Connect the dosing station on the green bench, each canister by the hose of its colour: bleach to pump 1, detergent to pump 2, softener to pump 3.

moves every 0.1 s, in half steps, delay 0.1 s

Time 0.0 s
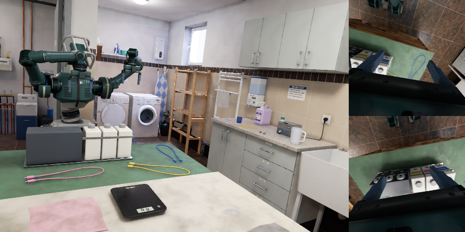C510 R359548624501600500586499552110e285506614 L424532689500600500585500552110e422499761

hold
L502500501
L505498503497496501500
L512496507495488502500
L524494510491482504500
L533494515487474507500e502518526
L539494521485468510500e500522534
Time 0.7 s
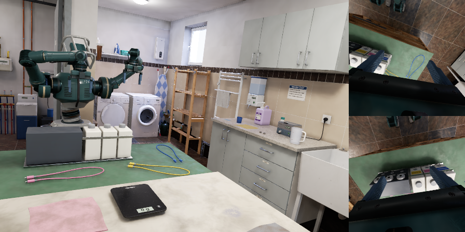C510 R358548624501600500586499552110e285506614 L428531691498600495579505561110e423502765

L546496524483462511500e505532539
L553498528481456515500e509542539
L558504531481454519500e511550540
L563510531481452524500e512556538
L564518529479448527500e514562534
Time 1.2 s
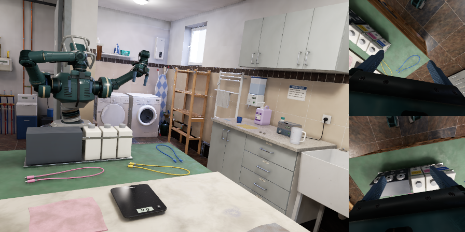C510 R358548624501600500586499552110e285506614 L442531699489596475548527583110e425514776

L564526525479448532500e516568529
L561534517481450535500e522576518
L558544506484452539500e523574508
L554550492487456541500e525574495
L549554480491460543500e530574482
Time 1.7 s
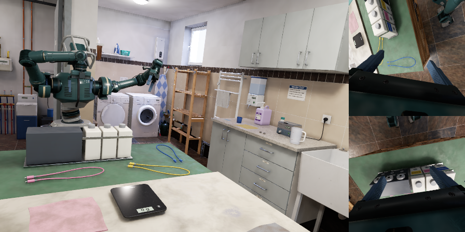C510 R359548624501600500586499552110e285506614 L459540703476583450493550586110e431534780

L541554465495464543500e532570469
L531552451498468542500e531560458
L522550437503472542500e531556451
Re498494499 L515544429505476539500e531544442
Re499496502 L508534421507482533500e526528437
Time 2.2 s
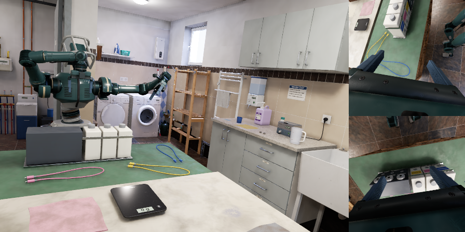C510 R358548624501600500586499552110e285506614 L467553692463571440452541577110e438548771

L501524417512484529500e526516434
L495516416514484525500e522508432
L492510421514486521500e517502437
L489506426515488515500e514494439
L488498433515490510500e512484443
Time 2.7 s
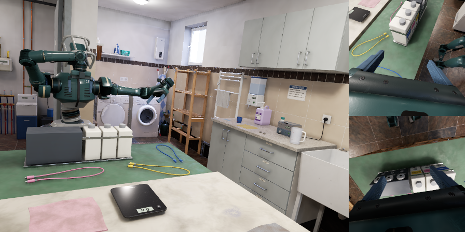C510 R358548624501600500586499552110e285505614 L467559670454566441432517572110e444552753

L487494439513490509500e508482450
L490492447512490507500e505482455
Re498496499 L489492456512492504500e502482462
Re501506498 L491492466508494502500e502484471
L492492476506494501500e500490478
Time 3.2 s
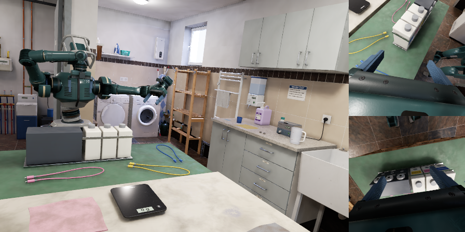C510 R358548624501600500586499552110e285505614 L464558653454571446425502566110e446547738

L497494485504496500500e500488487
L497496492e500490496
Le499498502
hold
hold
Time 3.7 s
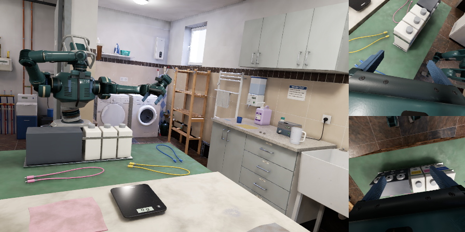C510 R358548624501600500586499552110e285506613 L463557651455572447424500565110e446546736

hold
hold
B502502504
B504505509
B506509513
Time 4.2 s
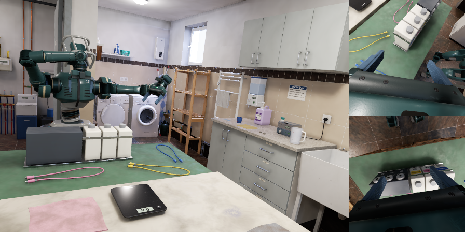C510 R360548624501600500585499552110e286506613 L464556651456572446423500564110e446546736

B508512518
B510515523
B513518528
B515521532
B516524536
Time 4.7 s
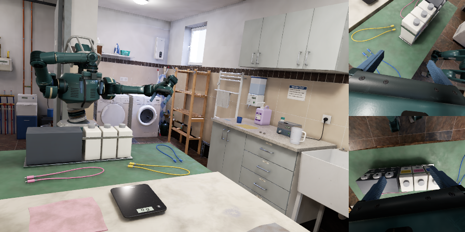C510 R377548628501600500581499559110e302506611 L478556664460572443418500557110e453546746

B517526540
B519529543
B521531547
B522533550
B523535553
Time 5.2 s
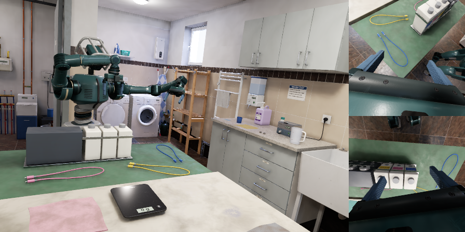C510 R409548639501600500570499572110e336506611 L503557691470572437410500543110e464546767

B523536555
B524538558
B525539559
B526540560
B527541561
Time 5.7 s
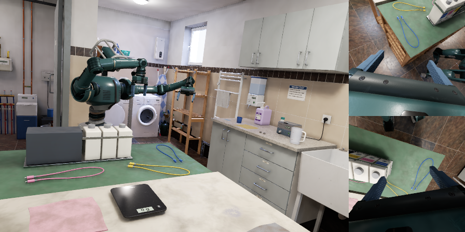C510 R451548665500600501551499586110e391506622 L531557738486572432402500521110e475546806

B527541562
B526541562
B526541562
B526541561
B526540560
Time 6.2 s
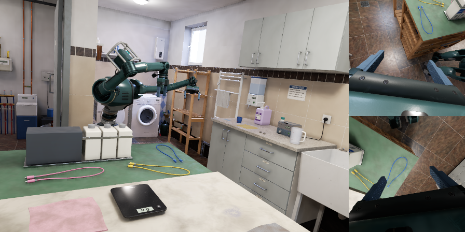C510 R486548700500600501530499596110e438506643 L546557789502572431400500497110e477546842

B525538558
B524537557
B523536555
B523534552
B522532549
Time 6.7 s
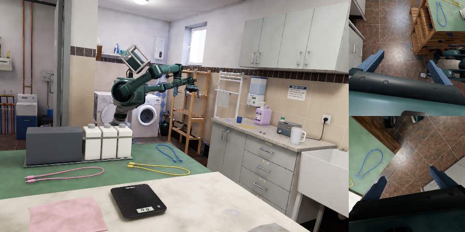C510 R508548734500600501511499599110e468506666 L550557833515572432402500478110e472546868

B520530546
B518528542
B517525538
B515522534
B513520530
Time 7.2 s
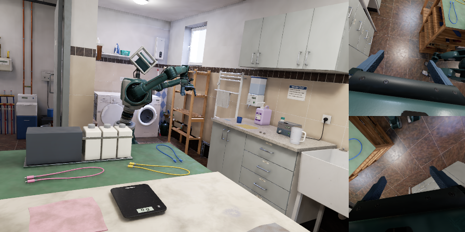C510 R521548765500600500495500600110e494506693 L546557870526572435407500463110e464546893

B512517526
B510514521
B507510516
B505507511
B503504507
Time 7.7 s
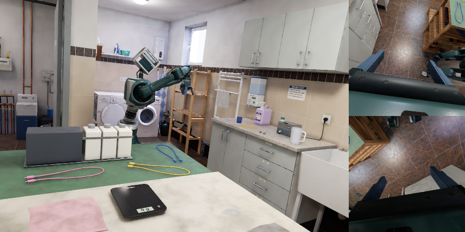C510 R526548782500600501486499599110e506506711 L542557889531572438411500455110e457546907

B502502502
B503501497
B506503491
B510505486
B514508481
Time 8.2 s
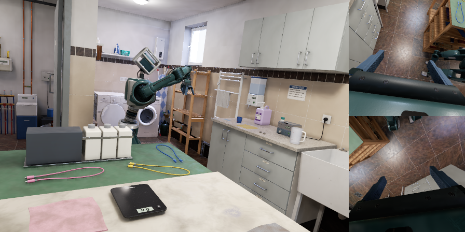C510 R528548782500600501488499599110e508506711 L546556888530572437410500457110e462546908

B518509477
B522511472
B526512467
B530514462
L502502501 B533516457
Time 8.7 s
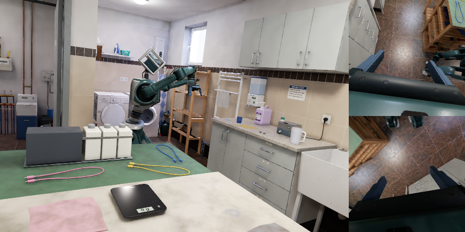C510 R538548779500600501498499600110e510506710 L567557882524572435406500466110e481546910

B536517453
B539518449
B542519445
B545521441
B548522438
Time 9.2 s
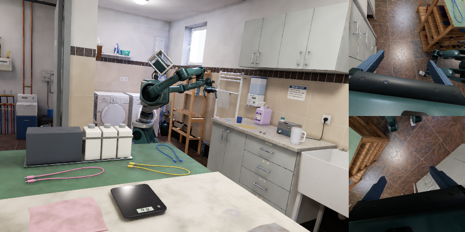C510 R556548768500600501517499599110e516506706 L604557865511572431401500484110e523546908

B551523434
B554524431
B556525428
B558525425
B560526422
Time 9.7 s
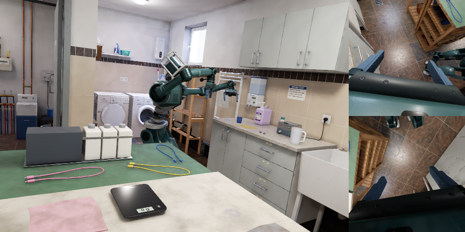C510 R577548750500600501541499591110e522506700 L648557831493572431401500510110e580546894

B562527421
B564527419
B565527417
B565528416
B566529415
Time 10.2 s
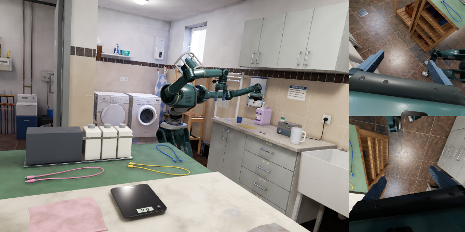C510 R596548718501600500569499572110e528506689 L690557770470572437410500543110e652546848

B567529414
B568529413
B568529413
B567528413
B567528414
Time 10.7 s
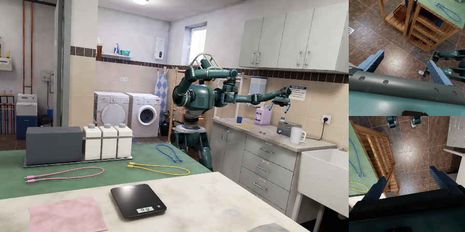C510 R603548683501600500589499546110e529506677 L709557702451572450428500570110e698546788

B567528415
B566528415
B565528416
B563528418
B562527421
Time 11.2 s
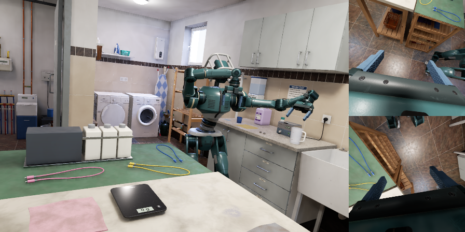C510 R600548651501600500598499518110e527506668 L707557640439572466451500587110e719546733

B560526423
B558525425
B556525427
B554524431
B551523434
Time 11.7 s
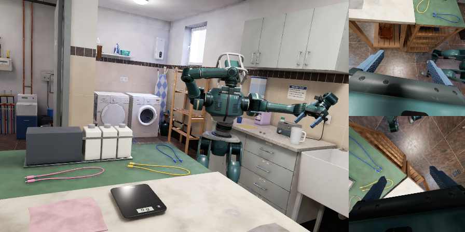C510 R586548620501600500599499487110e522506658 L684557576432572486480500598110e724546654

B549522437
B545521441
B542520445
B539518448
B537517453
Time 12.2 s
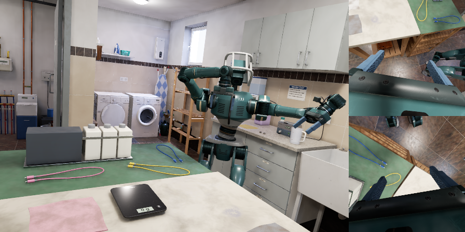C510 R571548602501600500594499466110e517506652 L657557537431572502502500600110e713546604

B533516457
B529514462
B526512466
B522511471
B518509476
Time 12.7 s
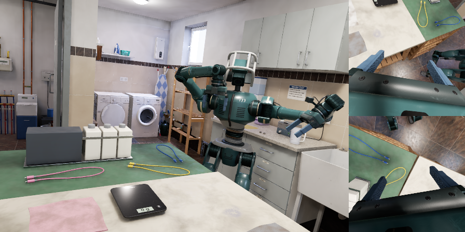C510 R560548592501600500589499454110e513506650 L637557517431572511515500599110e702546579

B514507481
B511506486
B507504491
B503502496
hold
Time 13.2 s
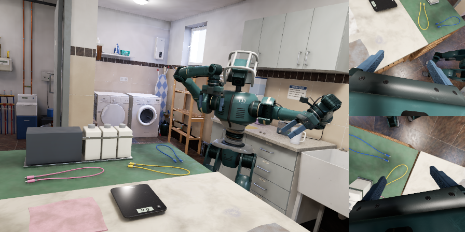C510 R555548588501600500586499449110e511506648 L628557509432572514521500598110e695546565

hold
hold
hold
hold
B503500495
B508499489
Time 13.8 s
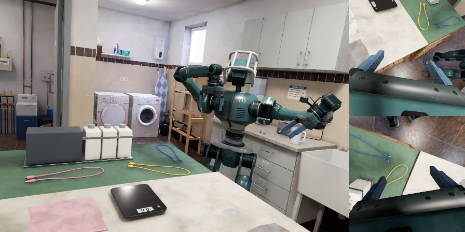C510 R555548589500600500586499449110e511506648 L628557509432572514521500598110e695546565

B510498487
B506499492
hold
hold
hold
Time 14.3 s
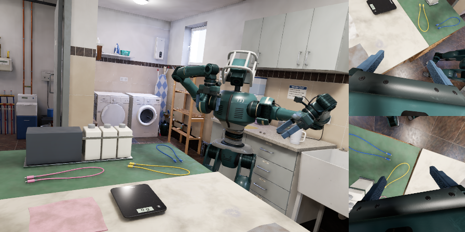C510 R551548588500600499585499447110e509506649 L622557507432572516524500597110e690546560

hold
hold
hold
R500500500500502500460
R494504499501508498460
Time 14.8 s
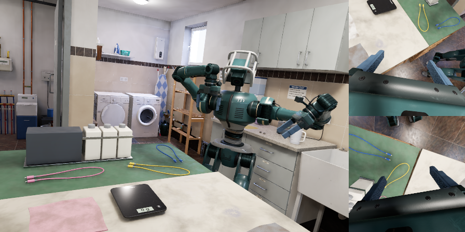C510 R551548588500600500584499446108e509506649 L622557507432572516524500597110e690546560

R488510498503516499460
R480516499504530497460
R472522497505544496460
R465528497506554494460
R462530496506560492462e482510513
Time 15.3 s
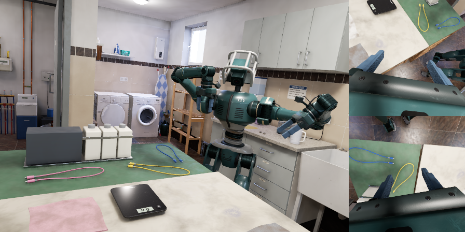C510 R545553587504600502563499422063e506508651 L622557507432572516524500597110e690546560

R462532496505562491500e483508516
R463532494505560491500
R463532494503560490500
R461530493503560490500
R461530493500560491500
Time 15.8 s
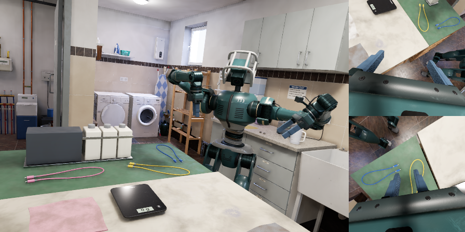C510 R534561586515599501510500400034e500512655 L622557507432572516524500597110e690546560

R462530491498560490500e480510526
R462530491498560490500
R462530491497560492500
R460532490496562491500
R458530489495562493500
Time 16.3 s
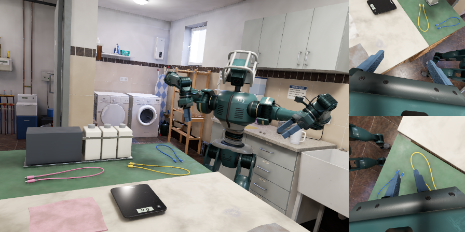C510 R525569583521597490459500409034e496515660 L622557507432572516524500597110e690546560

R458530489495560493500
R458530489492560494500e487502529
R458530489491560495500e490498528
R457528491491560495500e491500525
R455530490491562495500e495498522
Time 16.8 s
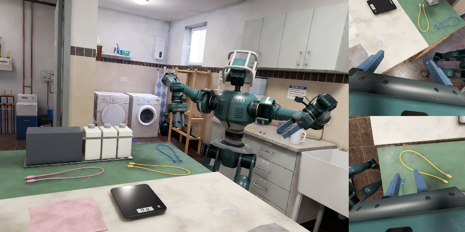C510 R512578580516594471413500450034e491517669 L622557507432572516524500597110e690546560

R454530489490562497500e495500518
R455528490489560499500e492510516
R455530492489560499500e488518514
R453530491488562501500e490520506
R452530493488562501500e491522500
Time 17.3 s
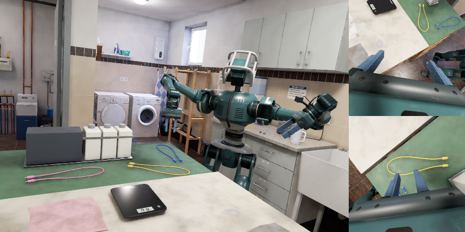C510 R501585578500591459400500500034e489519672 L622557507432572516524500597110e690546560

R452530493490562502500e491526495
R452528493489562503500e493526487
R451528494490562506500e501514476
R453528495490562506500e503514472
R452530497492562507500e503522468
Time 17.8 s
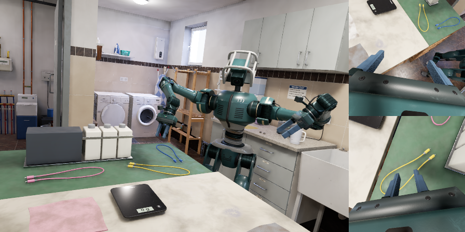C510 R488593576472587458416500554034e488524670 L622557507432572516524500597110e690546560

R451530499492562507500
R451528499493560510500
R454528501494560511500
R454530501495562509500
R455532503495560509500
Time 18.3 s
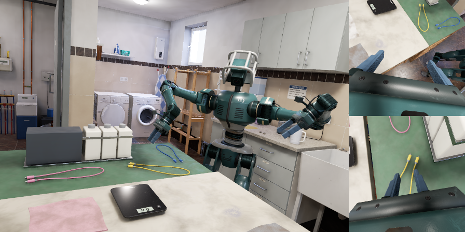C510 R473602575445581479465500594034e491531656 L622557507432572516524500597110e690546560

R460536504497556510500
R464542504499550511500
R476554503501536507500
R486562501500522504500
R493554501e507542486
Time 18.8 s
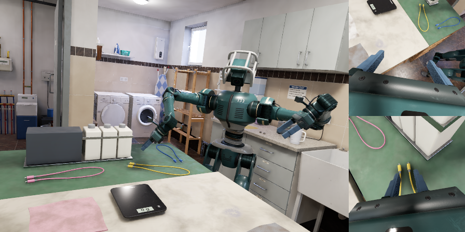C510 R465613576436577502503499600034e497540644 L622557507432572516524500597110e690546560

R498538499e501534494
R500518500
hold
R502502501500500500500
hold
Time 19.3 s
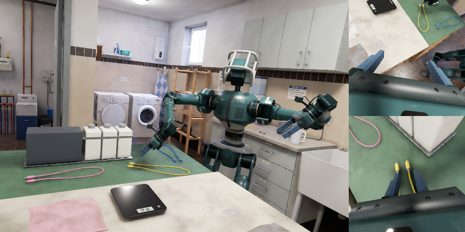C510 R465620576436576503505500600034e498547642 L622557507432572516524500597110e690546560

R497502501
R490510502
R478524502
R467540503500502500500
R460550504
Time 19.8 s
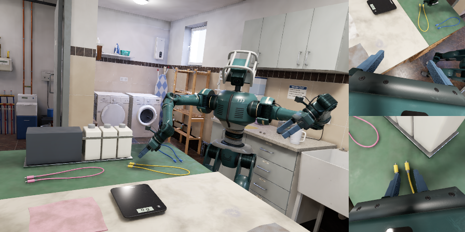C510 R461624576436576503505500600034e498548642 L622557507432572516524500597110e690546560

R461552505
R467548503500500500500
R477540501
R487530500
R494518499
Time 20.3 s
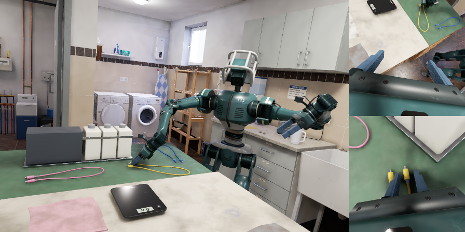C510 R453636577436577504506500600033e500559640 L622557507432572516524500597110e690546560

R496518500
hold
hold
R495510502501500498467
R495504502
R495502504
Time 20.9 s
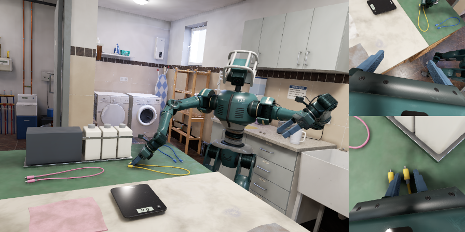C510 R453636576436576503506501600025e501559640 L622557507432572516524500597110e690546560

hold
hold
hold
hold
hold
R500494500
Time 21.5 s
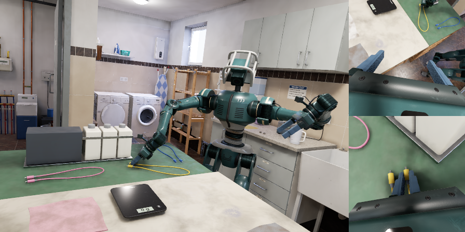C510 R452636577436577504506500600012e500559640 L622557507432572516524500597110e690546560

R500486500
R503470504
R508460511
R517458523500496500500
R530462534500494500500
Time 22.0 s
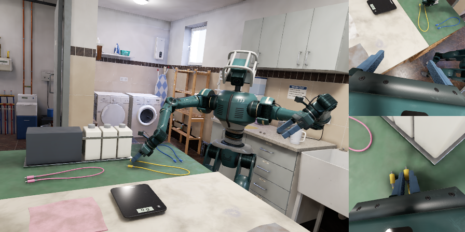C510 R453629579436577504506500600012e496552644 L622557507432572516524500597110e690546560

R537468545500494500500
R541474551501494498500
R542474554501494498500e469480558
R544474555500494500500e474484554
R544474553500492500500e479476552
